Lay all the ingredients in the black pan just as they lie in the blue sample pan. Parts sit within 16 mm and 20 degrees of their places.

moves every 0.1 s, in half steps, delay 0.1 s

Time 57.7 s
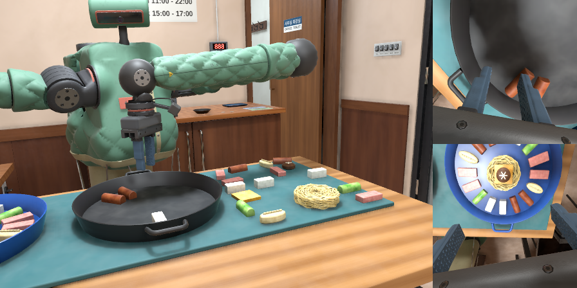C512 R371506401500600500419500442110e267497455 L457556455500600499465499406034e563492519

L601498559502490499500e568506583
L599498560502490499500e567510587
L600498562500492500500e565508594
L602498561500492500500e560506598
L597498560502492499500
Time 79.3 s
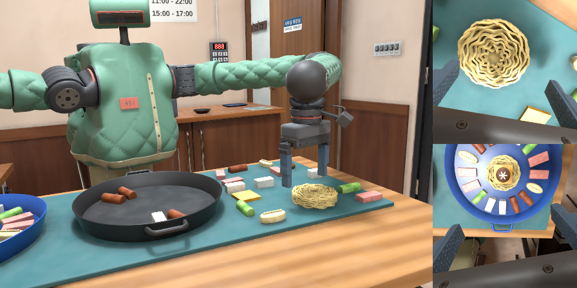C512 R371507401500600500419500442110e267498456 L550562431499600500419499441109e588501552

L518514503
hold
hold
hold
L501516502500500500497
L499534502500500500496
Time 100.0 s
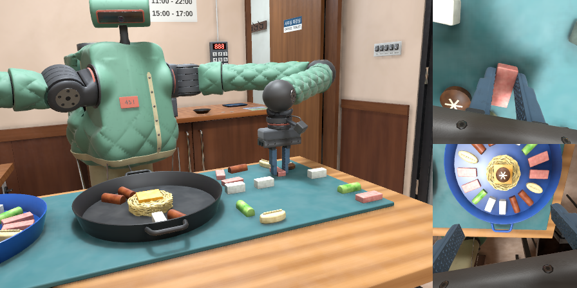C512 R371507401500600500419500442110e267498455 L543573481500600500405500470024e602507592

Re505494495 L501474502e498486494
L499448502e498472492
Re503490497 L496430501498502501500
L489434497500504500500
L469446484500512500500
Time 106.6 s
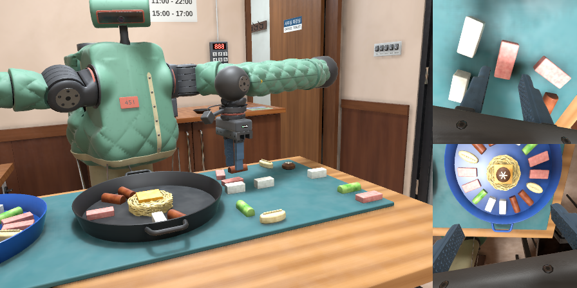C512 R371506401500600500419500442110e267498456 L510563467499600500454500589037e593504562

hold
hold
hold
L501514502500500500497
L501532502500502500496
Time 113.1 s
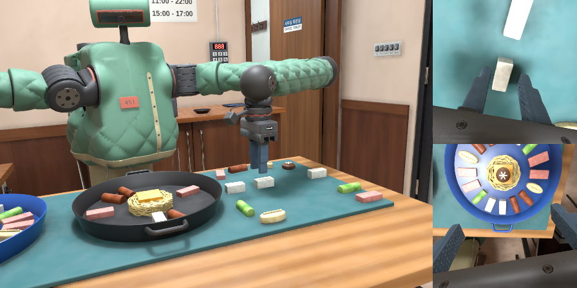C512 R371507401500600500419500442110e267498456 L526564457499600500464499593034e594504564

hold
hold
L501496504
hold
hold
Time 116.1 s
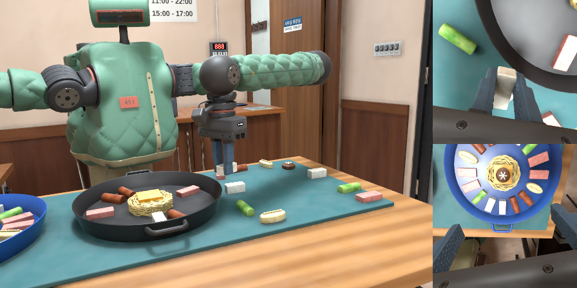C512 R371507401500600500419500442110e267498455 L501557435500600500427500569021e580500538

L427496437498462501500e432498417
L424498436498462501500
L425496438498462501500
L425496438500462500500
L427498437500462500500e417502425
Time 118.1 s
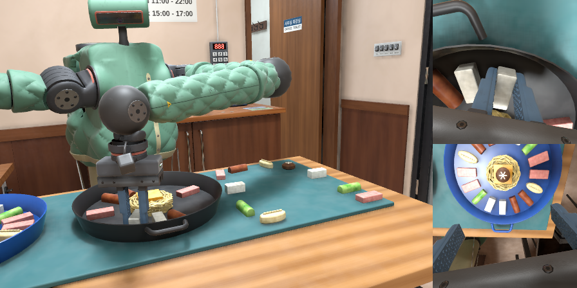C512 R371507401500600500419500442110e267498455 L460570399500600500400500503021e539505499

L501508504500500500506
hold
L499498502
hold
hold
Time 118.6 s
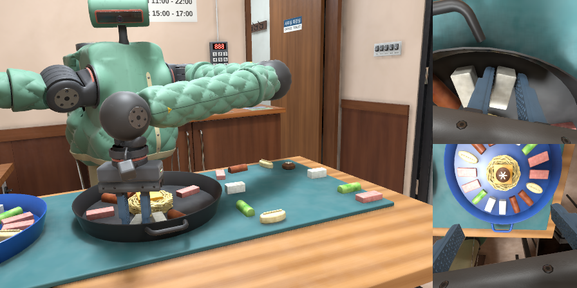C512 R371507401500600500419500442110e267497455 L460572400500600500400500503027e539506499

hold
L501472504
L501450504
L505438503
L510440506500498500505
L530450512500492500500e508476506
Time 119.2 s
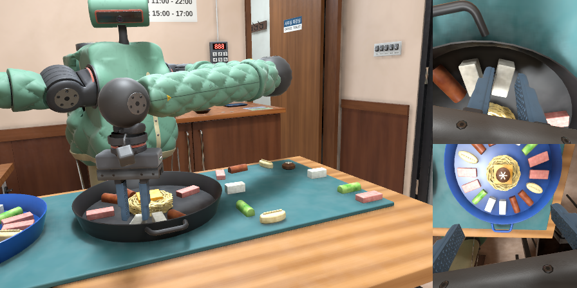C512 R371507401500600500419500442110e267497455 L460564400500600500400500503027e540503499

L553464521500488500500
L578478526500484500500
L588492532500482500500
L594498534500480500500e552504540
L594498534500480500500
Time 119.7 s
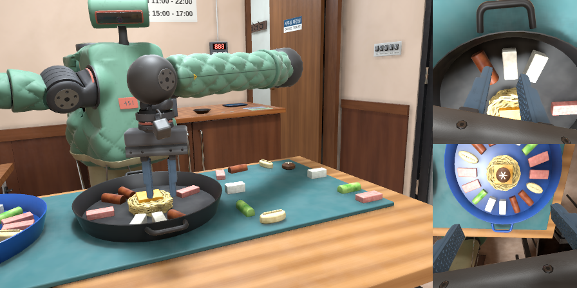C512 R371507401500600500419500442110e267497455 L475556404500600500400500492032e551499507

L592496535500482500500
L592498535502482499500
L596502534502480499500e546508546
L594508532500480500500e540506541
L583518529500482500500
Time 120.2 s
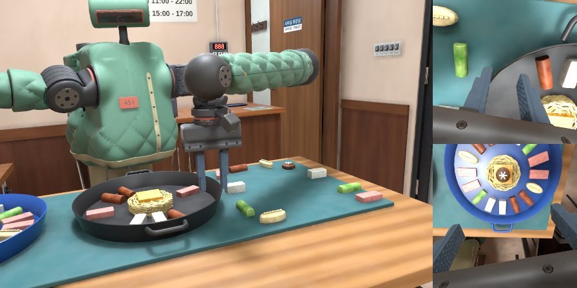C512 R371507401500600500419500442110e267498455 L500557413500600500403500475032e566499521

L567528525500486500500
L540534516500492500500
L519530507
L505518505
hold
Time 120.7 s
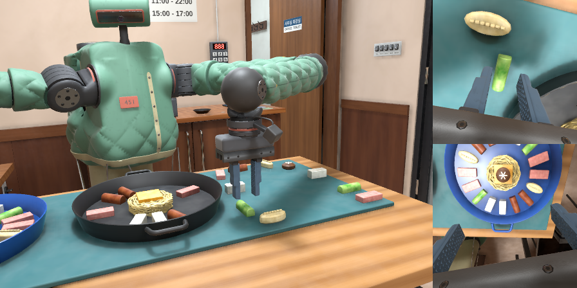C512 R371507401500600500419500442110e267498456 L514564417500600500406500465032e574503529

hold
L499496504500498500500
hold
L501498502
hold
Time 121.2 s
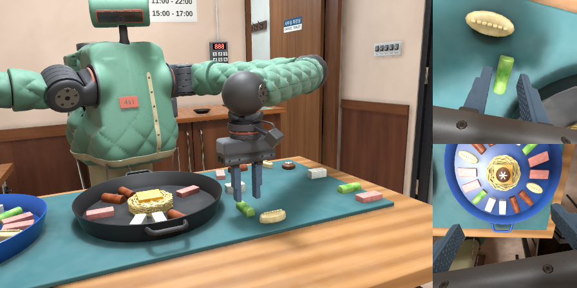C512 R371507401500600500419500442110e267498455 L514565418500600500407500464032e574503530

hold
L501514502500500500497
L501532502500500500496
L501536504e490522486
L501524502498500501497e491512488
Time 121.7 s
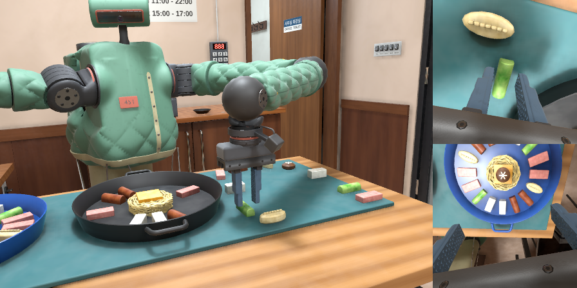C512 R371507401500600500419500442110e267498456 L514569417500600500407500464028e574505529

L501510502e494508487
L501504504500500500497e493514489
Le491510488
L499500504500500500497
L501498502
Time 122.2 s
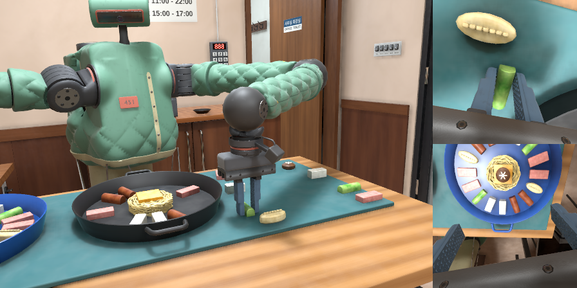C512 R371507401500600500419500442110e267498456 L514573417500600500407500464022e574507529

L501498502500500500497
hold
hold
L501472504
L499446502
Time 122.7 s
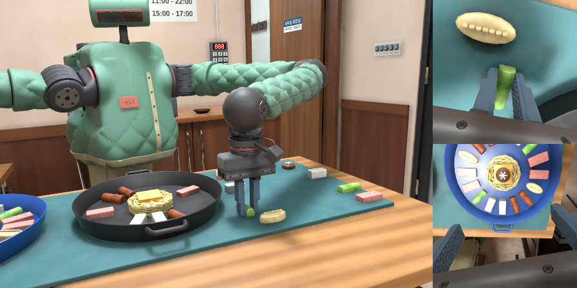C512 R371507401500600500419500442110e267498456 L514573417500600500407500464019e574507529

L496428501
L488434501498504501500e488472487
L470448496500512500500e479478477
L447462490500518500500e467488461
L423478484500526500500e455496448
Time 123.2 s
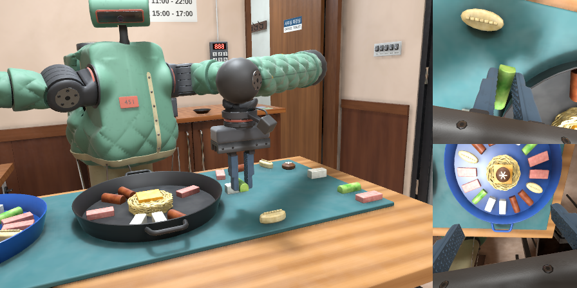C512 R371506401500600500419500442110e267498456 L510558417500600500405500469019e573500528

L410490481500530500500e447502442
L405496480500532500500e442504439
L405498480500532500500
L405496478498532501500
L403496479498534501500
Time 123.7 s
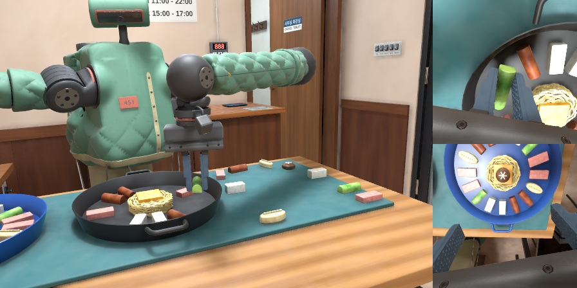C512 R371507401500600500419500442110e267498455 L486556411500600500400500496019e561498516

L403498481500532500500e430508442
L403498481500532500500e426502443
L401498479498534501500
L405504480498532501500
L417510483500528500500
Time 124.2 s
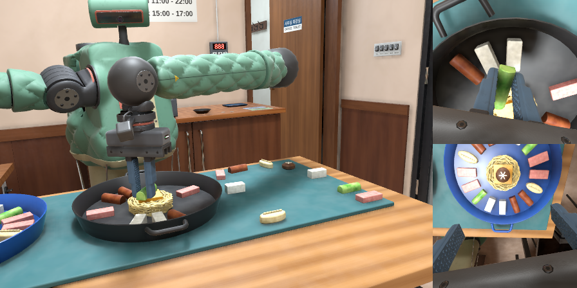C512 R371507401500600500419500442110e267498455 L461557405500600500404500526019e545498503

L434516487500522500500
L461518492498514501500
L481518499498508501500
hold
hold
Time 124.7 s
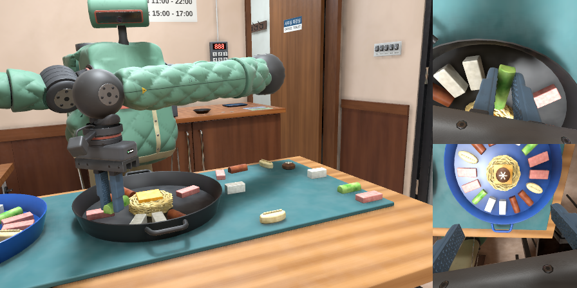C512 R371507401500600500419500442110e267497455 L449562402500600500408500540019e534502496

L501496502
hold
L501502502e488504493
L501522504e485514490
L501540504e485528490
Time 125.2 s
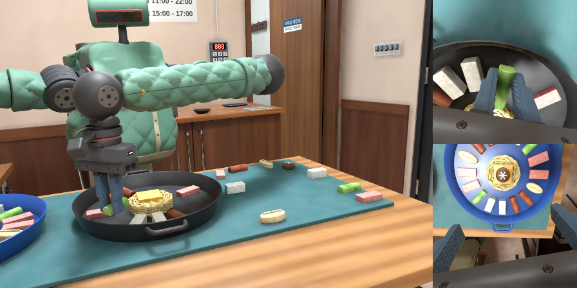C512 R371507401500600500419500442110e267497455 L449563401500600500408500540019e534502496

L501544504e485536490
L501528502e485526490
L501514502e487516491
L499506504500500500506
L501500504
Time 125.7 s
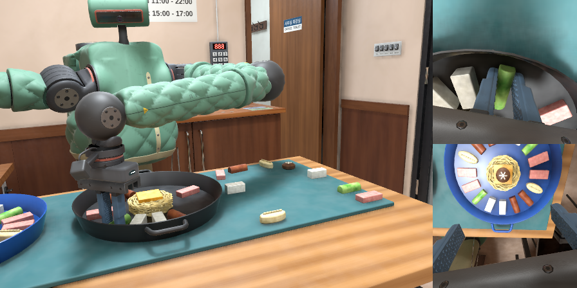C512 R371507401500600500419500442110e267497455 L449571402500600500408500540019e534507496

hold
hold
L501498502
hold
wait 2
L501472504
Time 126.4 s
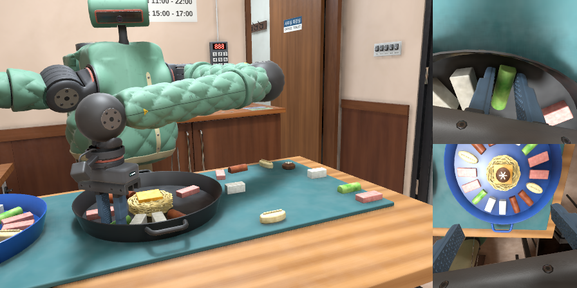C512 R371507401500600500419500442110e267497455 L449572402500600500408500540025e534507496

L501448504
L505436503
L511440503500504500513
L537450506500510500500e513480509
L564464507500518500500e528486517
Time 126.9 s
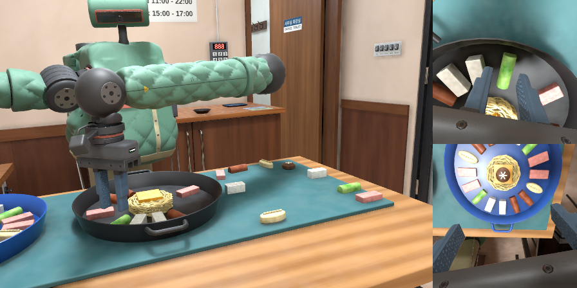C512 R371507401500600500419500442110e267497455 L450560402500600500409500542038e535502496

L594478509500526500500e545496529
L609490512500532500500e553508535
L615496512500534500500e554510537
L615498512500534500500e549508536
L618498513500534500500
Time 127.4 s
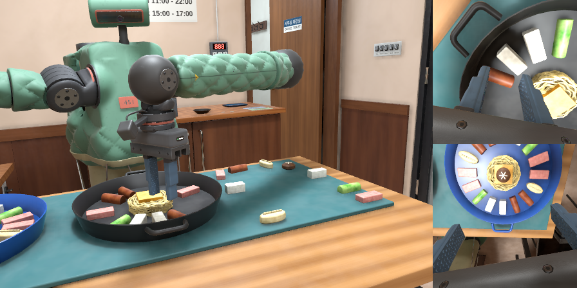C512 R371507401500600500419500442110e267497455 L476557404500600500423500564038e549499506

L618496513500534500500
L618496513500534500500
L617498511500534500500e539508537
L617502511500534500500e534508532
L611508511499532498500e529512529
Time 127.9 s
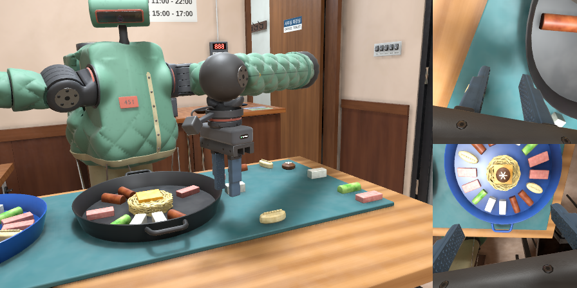C512 R371506401500600500419500442110e267497455 L507557406499600500446500584038e564501519

L598520510499528498500e524520527
L579526509500522500500e514520515
L548532508500514500500
L524532506500508500500
L505518503
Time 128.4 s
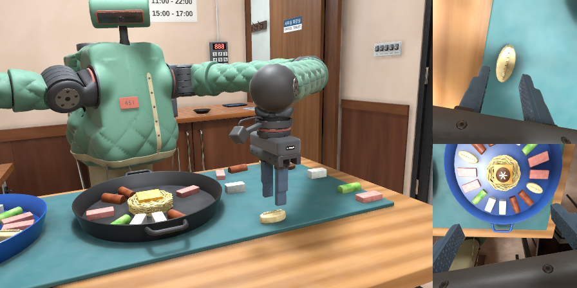C512 R371507401500600500419500442110e267498456 L527564408499600500464500593038e572504527

hold
hold
hold
L498500501499504498500
L496506501499506498497
L496518501
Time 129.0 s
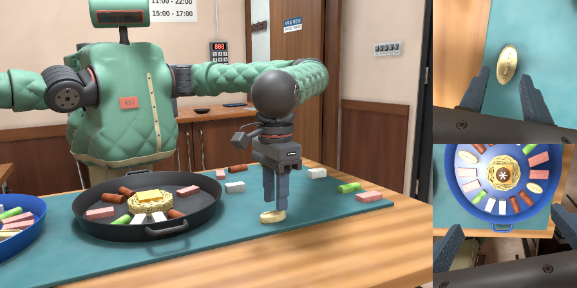C512 R371507401500600500419500442110e267498455 L528566408500600500466500594038e572505527

L499526502
L501528502498500501497
L501522502
L501512504500500500497
L499504502
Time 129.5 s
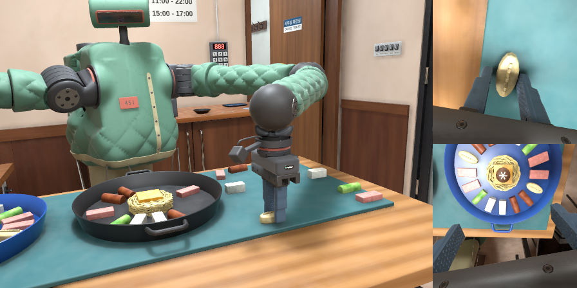C512 R371507401500600500419500442110e267498455 L527572408500600500468500595032e572509527

L499500502500500500497
hold
L501496504500500500497
hold
L501496502
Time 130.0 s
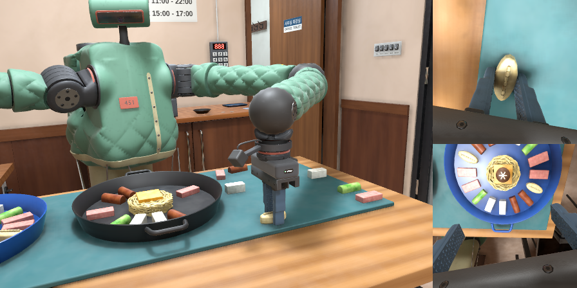C512 R371507401500600500419500442110e267498455 L527573408500600500468500595025e572510527

hold
hold
hold
hold
L501470504
L501444504e493480489
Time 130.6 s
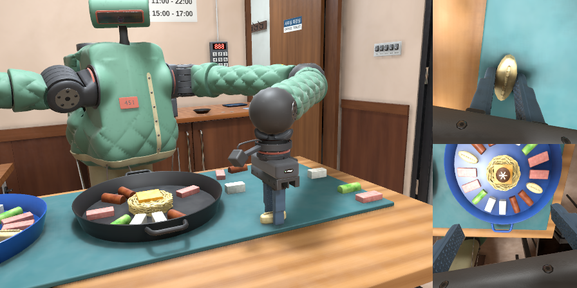C512 R371507401500600500419500442110e267498455 L527573408500600500468500595024e572510526

L497430505e491470490
L490436509500502500500e492472492
L474450518500508500500e491482490
L457458524500514500500e491486490
L439478535501518502500e494498493
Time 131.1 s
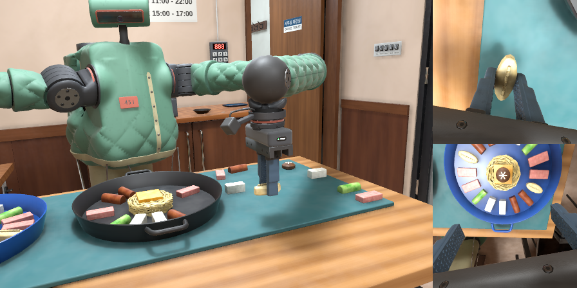C512 R371507401500600500419500442110e267498456 L523558410501600500471500596024e572502527

L427488543501520502500e494500493
L420496547500522500500
L418498547500522500500
L419500545500522500500
L421504545501522502500e488506485
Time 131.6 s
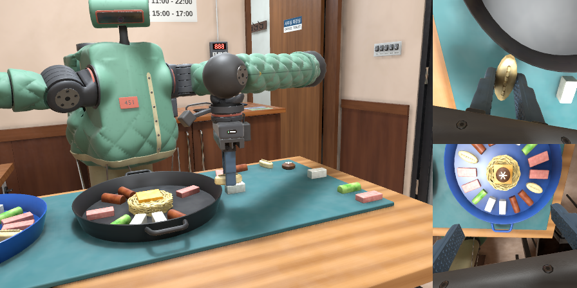C512 R371507401500600500419500442110e267498455 L503557420500600500490500599024e572501527

L432510539501518502500e488508485
L445516534500516500500
L467520522500510500500
L485518512
L496512507
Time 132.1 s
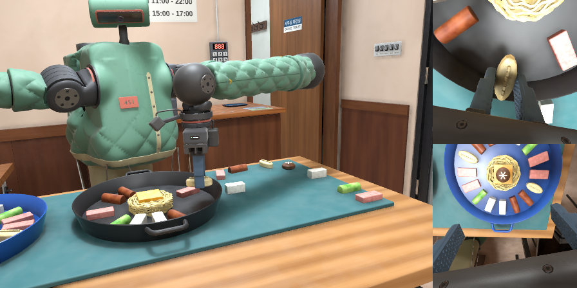C512 R371507401500600500419500442110e267498455 L489561428500600500503500600024e571502526

hold
L501496502
hold
L501500502
L501520502
L501540502
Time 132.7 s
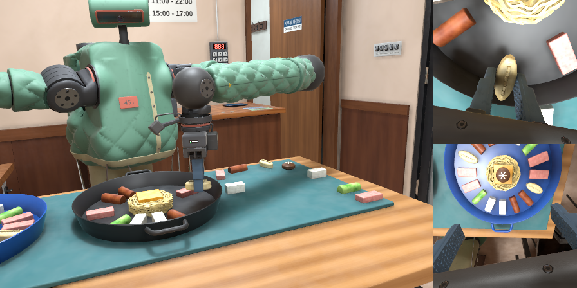C512 R371507401500600500419500442110e267498455 L489563428500600500503500600024e571503525

L501542504
L501532504
L501516504
L501506502500502500507
L501500502
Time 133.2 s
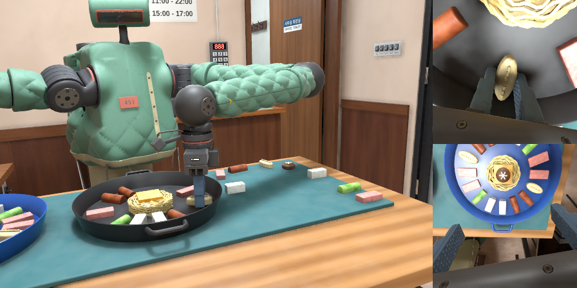C512 R371507401500600500419500442110e267498455 L489571428500600500503500600024e571509525

L501498502500500500500
hold
hold
hold
L499474504
L499450504e494476493
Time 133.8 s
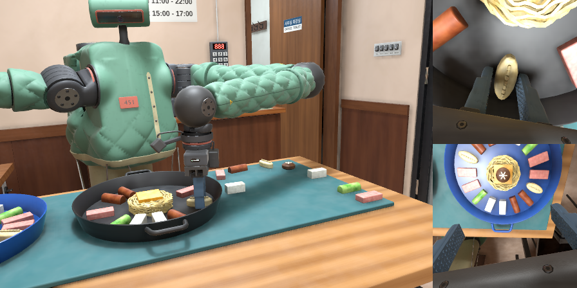C512 R371507401500600500419500442110e267498455 L489572428500600500503500600031e570509525

Re505490496 L504436505e496468495
L511440509500498500503e501472502
L531454521500496500500
L554462531500492500500
L575480546500490500500
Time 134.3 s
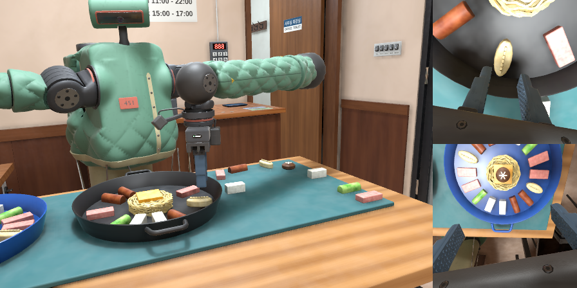C512 R371507401500600500419500442110e267498455 L492559430500600500502500600034e573502528

L590490556500488500500e550500569
L597496558500488500500e549500574
L594496557500488500500e545506573
L597500560500486500500e545510579
L595498559500486500500e540508578
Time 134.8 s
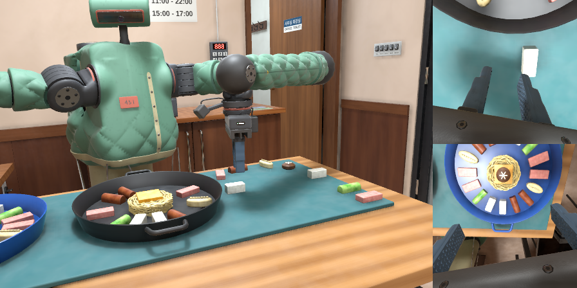C512 R371507401500600500419500442110e267497456 L514556443500600500492500600034e586501548

L597498560500488500500e536504579
L597496558500488500500
L597498560502488499500
L595498559502488499500
L597502558500486500500e524508579
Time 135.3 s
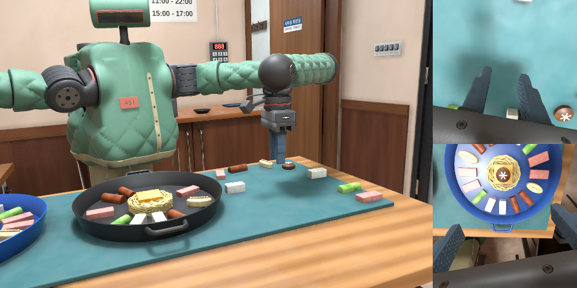C512 R371507401500600500419500442110e267498456 L539556458500600500480500598034e596502571

L592508556500486500500e518506574
L582520550500488500500e514510560
L567530542500492500500
L542530526500496500500
L519538516
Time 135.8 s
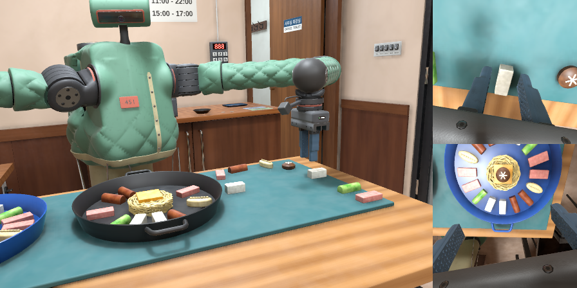C512 R371506401500600500419500442110e267497456 L562560471500600499470500595034e602503591

L505520505
L501504504500498500500
hold
hold
L501516502500502500497
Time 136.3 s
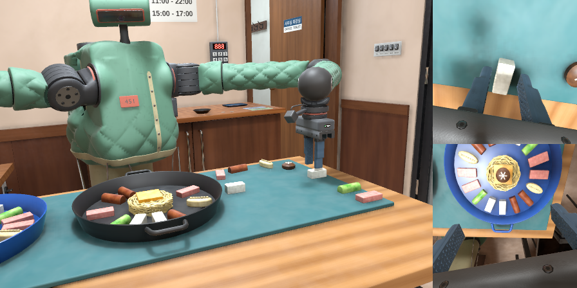C512 R371507401500600500419500442110e267498456 L564565472500600500469500595034e602506593

L501534502500502500496
L499536502
L501522502499500498497
L501512502
L499506504500500500497
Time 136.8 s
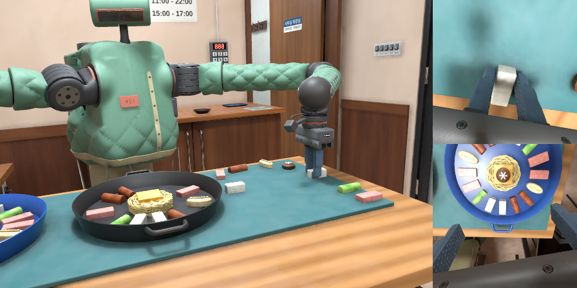C512 R371507401500600500419500442110e267497456 L564572472500600500469500595027e602509593

hold
L501498502498500501497
hold
L501498502500500500500
hold
